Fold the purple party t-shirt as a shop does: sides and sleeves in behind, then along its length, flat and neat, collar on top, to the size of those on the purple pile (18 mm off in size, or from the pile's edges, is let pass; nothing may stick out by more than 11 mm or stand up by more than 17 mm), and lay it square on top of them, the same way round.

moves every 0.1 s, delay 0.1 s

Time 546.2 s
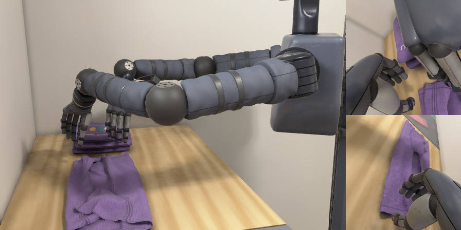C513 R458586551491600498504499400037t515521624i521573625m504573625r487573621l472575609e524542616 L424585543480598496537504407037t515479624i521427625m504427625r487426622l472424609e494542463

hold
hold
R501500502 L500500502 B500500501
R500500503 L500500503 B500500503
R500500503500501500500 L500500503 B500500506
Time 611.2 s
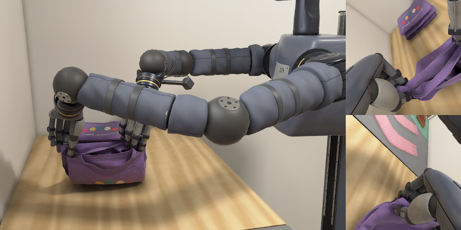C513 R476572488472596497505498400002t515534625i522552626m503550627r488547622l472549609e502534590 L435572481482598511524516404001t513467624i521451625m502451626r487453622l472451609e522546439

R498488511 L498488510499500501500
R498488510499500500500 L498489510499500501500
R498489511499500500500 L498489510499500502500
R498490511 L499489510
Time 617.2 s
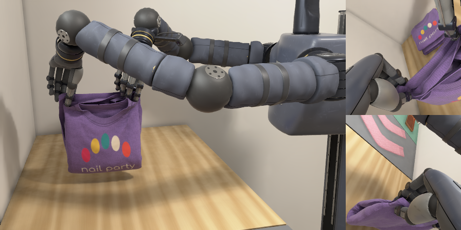C513 R472545505473596494505495400002t515534625i522552626m503550627r488547622l472549609e503522604 L432545497477597509524515404001t513467624i521451625m502451626r487453622l472451609e515532448

hold
hold
hold
hold
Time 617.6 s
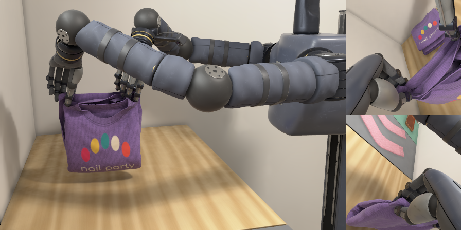C513 R472545505473596494505495400002t515534625i522552626m503550627r488547622l472549609e503522604 L432545497477597509524515404001t513467624i521451625m502451626r487453622l472451609e515532448

hold
R500499503 L500500503
R500499506 L499500506500500499500
R499500509 L499500509
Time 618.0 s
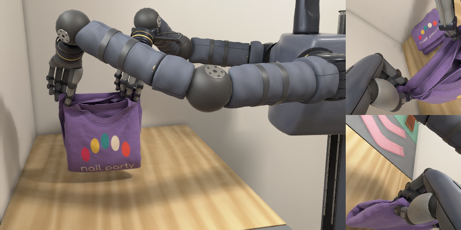C513 R472545505473596494505495400002t515534625i522552626m503550627r488547622l472549609e503522604 L432545497477597509524515404001t513467624i521451625m502451626r487453622l472451609e515532449

R498500511 L498500511500500499500
R498500513 L497500513
R498501515e502499513 L497500515500500499500
R497501515 L497500515500500498500e497495511
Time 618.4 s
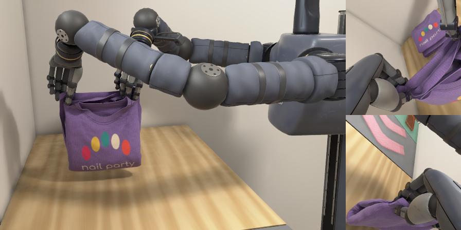C513 R471545510473596494505495400002t515534625i522552626m503550627r488547622l472549609e503523608 L431545502478597509524515404001t513467624i521451625m502451626r487453622l472451609e513531452

R497500515 L497500515
R497502516 L497501516
R497504517 L497504517
R497506517 L496506517
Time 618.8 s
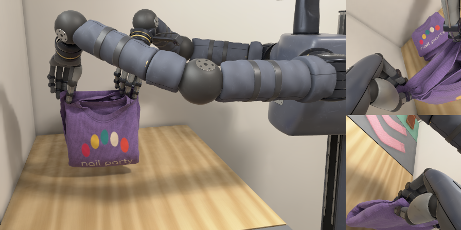C513 R469546517473596494505495400002t515534625i522552626m503550627r488547622l472549609e504524614 L429546508480598509525514404001t513467624i521451625m502451626r487453622l472451609e511529457

R497507515 L497507515
R498509510 L498509510
R500511504500500499500 L499511505
R500513500 L500513500
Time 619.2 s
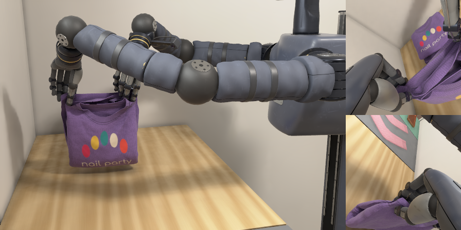C513 R468549522473596494505495400002t515534625i522552626m503550627r488547622l472549609e505527619 L428548514480598509525514404001t513467624i521451625m502451626r487453622l472451609e510531461

R500514498 L501514497
R501511494 L502511494
R503508490 L503508490
R504506486 L503506485
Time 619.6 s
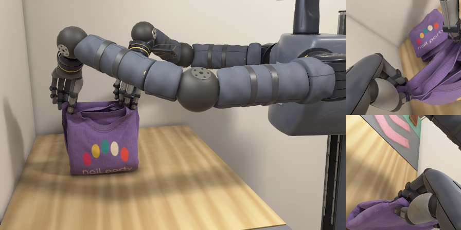C513 R468555522474596494505495400002t515534625i522552626m503550627r488547622l472549609e505530619 L428555514480598509525514404001t513467624i521451625m502451626r487453622l472451609e511534459

R504505484 L503505483
R503505483 L504505484
R503507485 L504506485
R504507486 L503507486
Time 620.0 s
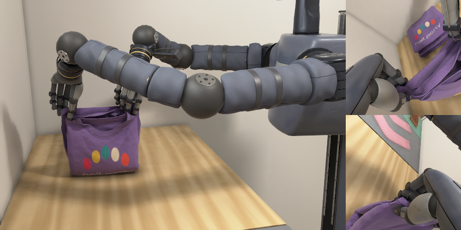C513 R470557515474596494505495400002t515534625i522552626m503550627r488547622l472549609e504531614 L430557507480597510525514404001t513467624i521451625m502451626r487453622l472451609e513537454

R504508487e498499492 L503508487e505501488
R503509487 L503509487e505503489
R502508487 L503508487
R503509488 L503509488
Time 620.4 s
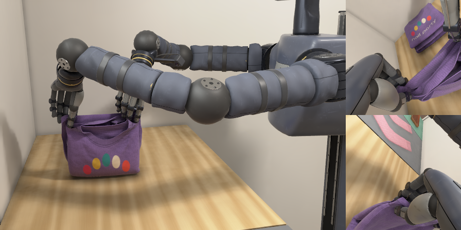C513 R471561509474596494505495400002t515534625i522552626m503550627r488547622l472549609e503531610 L431561501480598509525514404001t513467624i521451625m502451626r487453622l472451609e515539449

R503510488 L503510488
R503510488 L502510488
R503510488 L502510488
R503510489 L503510489
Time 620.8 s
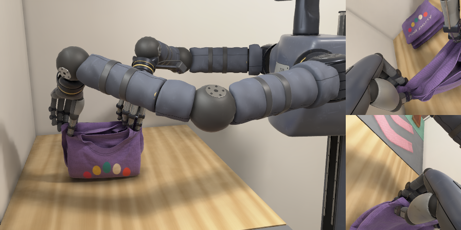C513 R472565504474596494505495400002t515534625i522552626m503550627r488547622l472549609e502533606 L432565496480598509525514404001t513467624i521451625m502451626r487453622l472451609e517542446

R503510489 L503510489501500500500
R502510489500500501500 L502510489
R503511489 L502511489
R503511490501500500500 L502511489501500500500
